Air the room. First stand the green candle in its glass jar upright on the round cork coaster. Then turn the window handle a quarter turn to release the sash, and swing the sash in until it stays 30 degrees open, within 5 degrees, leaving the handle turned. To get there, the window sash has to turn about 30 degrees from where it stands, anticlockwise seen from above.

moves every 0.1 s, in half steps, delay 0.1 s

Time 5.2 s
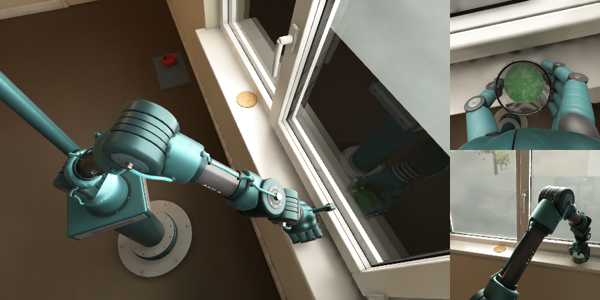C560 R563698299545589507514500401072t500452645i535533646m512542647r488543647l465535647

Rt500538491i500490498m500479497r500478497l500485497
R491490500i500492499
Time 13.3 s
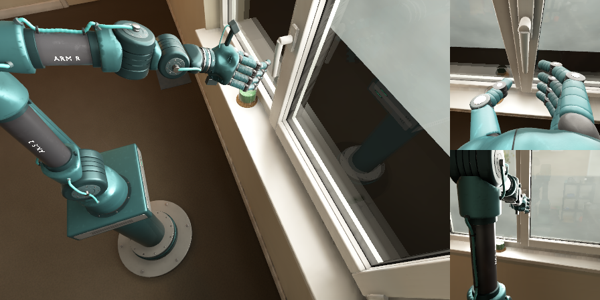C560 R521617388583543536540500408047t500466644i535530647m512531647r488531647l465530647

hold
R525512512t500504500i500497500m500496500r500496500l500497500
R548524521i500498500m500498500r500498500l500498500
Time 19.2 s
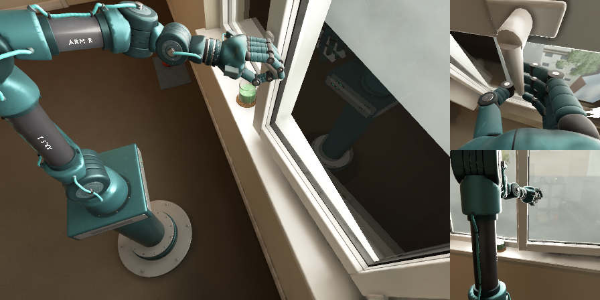C560 R530601366597525495525404513003t500480645i535496641m512498642r488505643l465502643

R406492429478482535500
R407490426476482531500
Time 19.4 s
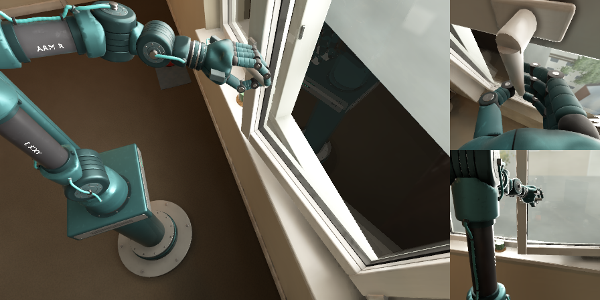C560 R521602360594535498534409521002t500481645i535496641m512497641r488506643l465502643

R408488420473482531500
R412486419473482529500
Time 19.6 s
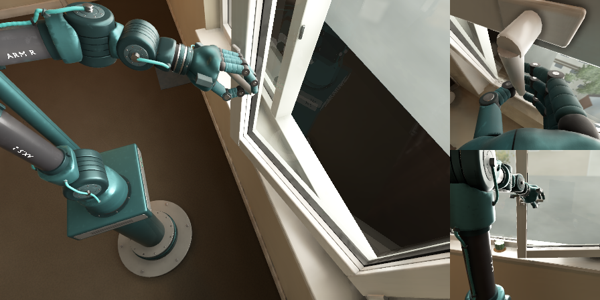C560 R512602354590544500542414530001t500482645i535496641m512497641r488506644l465503643

R421484423473484526500
R428482428474488523500
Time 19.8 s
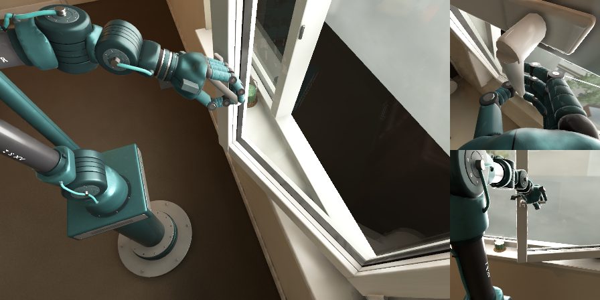C560 R504602347586551501546421540000t500483645i535496641m512496641r488506643l465503643

R441480439477490520500t500534480
R453478448479492516500
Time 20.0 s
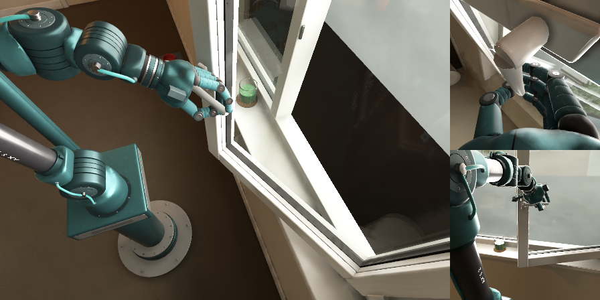C560 R497603340582557500550428548000t500483645i535496641m512496641r488506643l465503643

R463476461483494511500
R472476470489496509500
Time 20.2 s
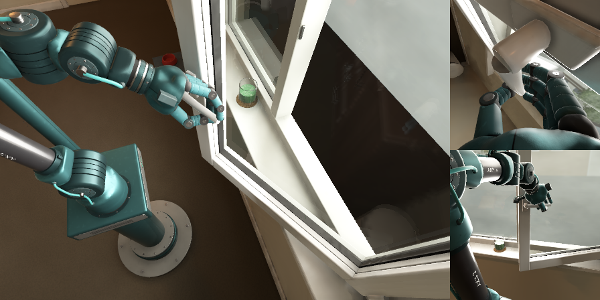C560 R493603335580560499551434554000t500482645i535496641m512496641r488505643l465503643

R481476483492498507500
hold
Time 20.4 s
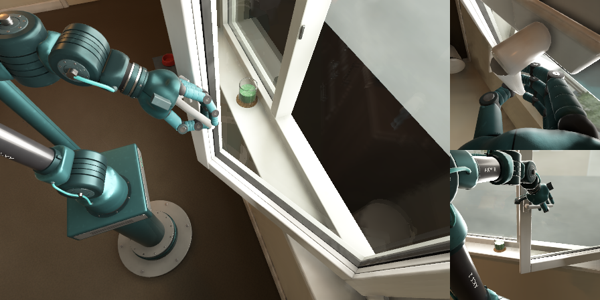C560 R491603332579562498552436557001t500482645i535496641m512496641r488505643l465502643

R493474499
hold
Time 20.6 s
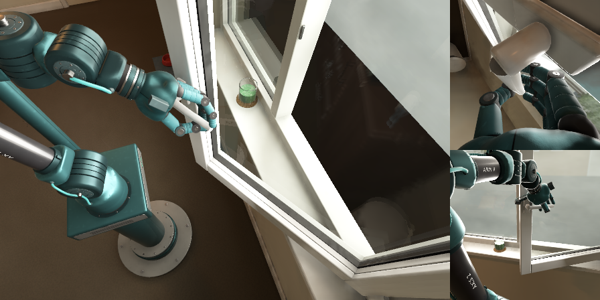C560 R490603331578563497552437558001t500482645i535496641m512496641r488505643l465502643

hold
R499492498t500519492r500498499l500497499
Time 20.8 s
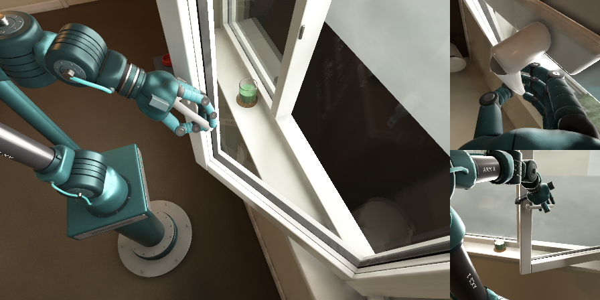C560 R490603331578563497552438558001t500482645i535496641m512496641r488505643l465502643

Rt500501500r500499500l500500499
R498492496t500499500i500501500m500501500r500501500l500501500
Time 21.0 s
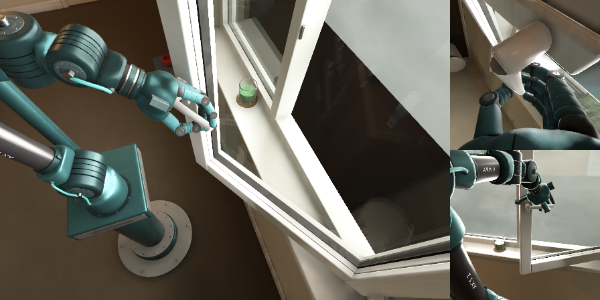C560 R490603331578562497552437558001t500482645i535496641m512496641r488506644l465502643

Rl500501500
Rt500503499i500502500m500502500r500501500l500502501
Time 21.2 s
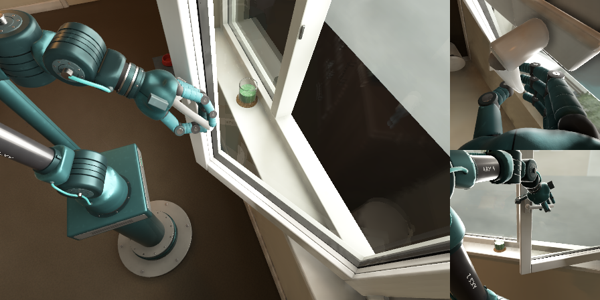C560 R490602331578562497552438558007t500476647i535496641m512497641r488506644l465502643

Rt500503498i500502500r500502500l500502500
Rt500500498i500506501m500505500r500506501l500506501
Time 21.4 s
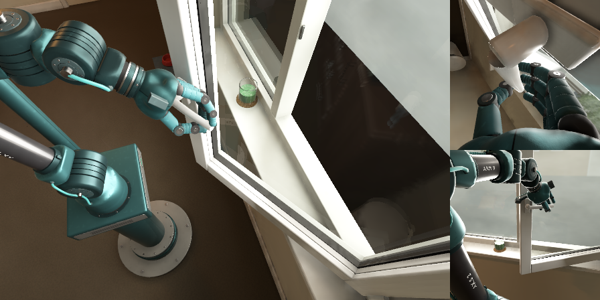C560 R490602330578563497552438558009t500476647i535497641m512498642r488507644l465503643

Rt500498497i500517504m500514502r500512502l500514502
Rt500494497i500519504m500525504r500515502l500518503
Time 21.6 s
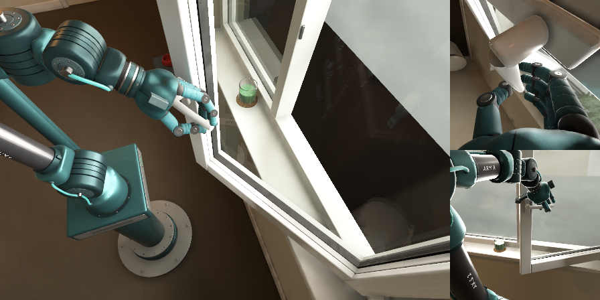C560 R490602330578563497553438559012t500475646i535500641m512501641r488510644l465506644

Rt500490497i500520504m500522504r500516502l500518502
Rt500486498i500520503m500520503r500515501l500516501
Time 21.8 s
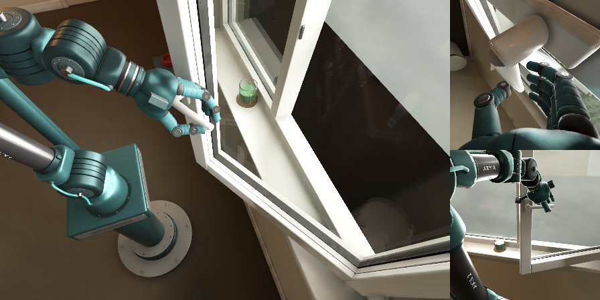C560 R490602330577563497553439559027t500472644i535513644m512515644r488519646l465518646

R496500502t500488500i500522502m500516502r500514501l500514501
R482488501t500489501i500524500m500514501r500513500l500513500
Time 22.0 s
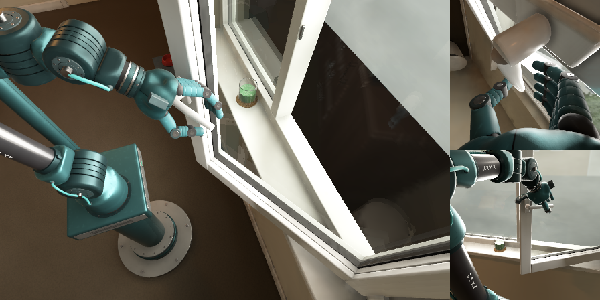C560 R490602330577563497553439559043t500466643i535524646m512526646r488528646l465527646

R462474498498498501500t500490501i500523499m500512500r500512500l500512500
R437458494t500494500i500519498r500507500
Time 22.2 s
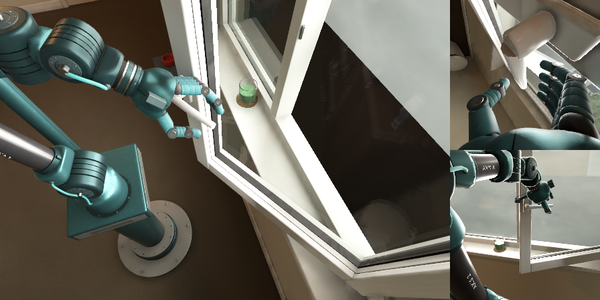C560 R488600330577563497553439559057t500460644i535537647m512535647r488535647l465535647

R421450489497498504500t500497500i500506500
R415448487497500504500t500499500i500496501
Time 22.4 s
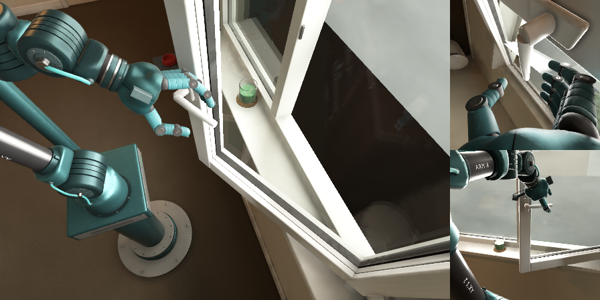C560 R482596330577564497553439559065t500457644i535548646m512539646r488540647l465540647

R423456485i500493501
R438468486i500494500
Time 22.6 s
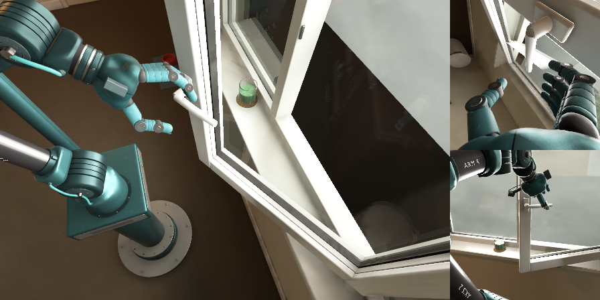C560 R474591329576564496553440560066t500456644i535546646m512540646r488540647l465541647

R457478489499500503500t500501500
R477488495i500498500
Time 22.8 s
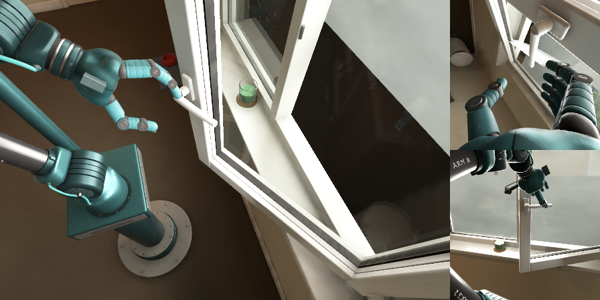C560 R468589327576565496553440560066t500456644i535542646m512540646r488540647l465541647

hold
hold
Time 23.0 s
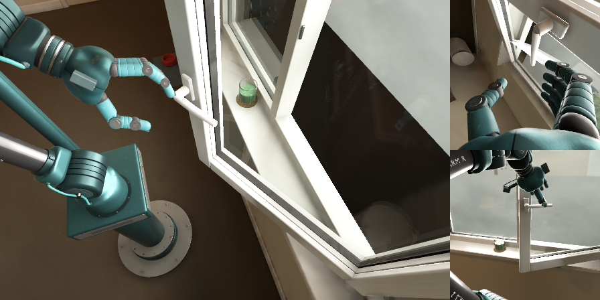C560 R466588327576565496554441560066t500456644i535541646m512540646r488540647l465541647

hold
hold
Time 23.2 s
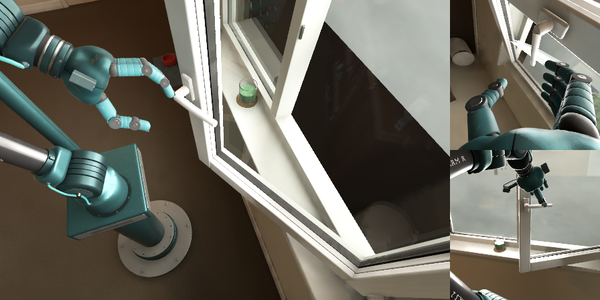C560 R466588327576565496554441560066t500457644i535541646m512540646r488540647l465541647

hold
hold
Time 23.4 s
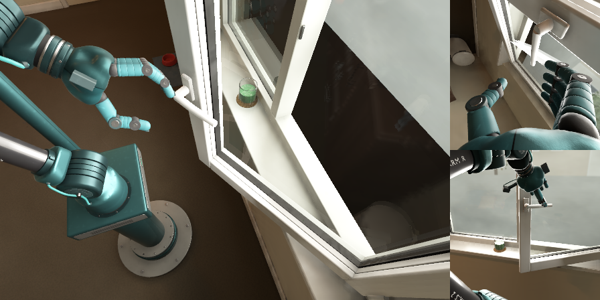C560 R466588327576565496554441560066t500457644i535541646m512540646r488540647l465541647

hold
hold
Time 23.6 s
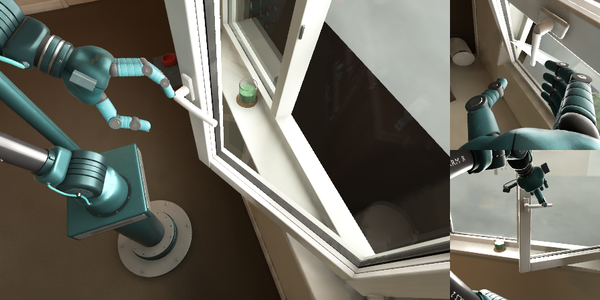C560 R466588327576565496554441560066t500457644i535541646m512540646r488540647l465541647

hold
hold
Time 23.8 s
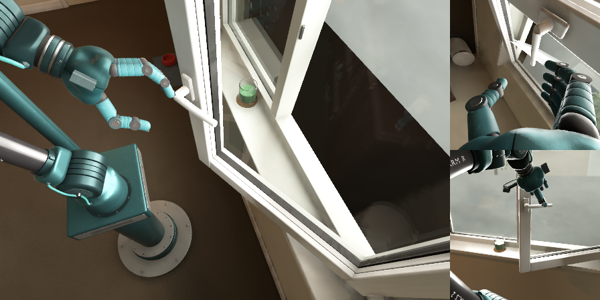C560 R466588327576565496554441560066t500457644i535541646m512540646r488540647l465541647

done
